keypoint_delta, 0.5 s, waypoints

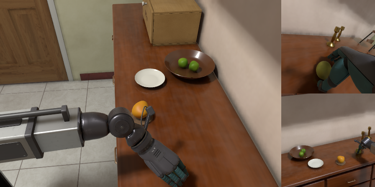R 97 632 368, 30 94 18, 72 -10 -69, 79, tips 15 0 122, 21 95 122, 4 94 123, -12 96 120, -28 94 102. Camera 671, 0 67 74, 100 0 0

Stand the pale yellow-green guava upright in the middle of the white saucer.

R503511503504500496498501502t500504500i500497501m500496500r500498500l500497501
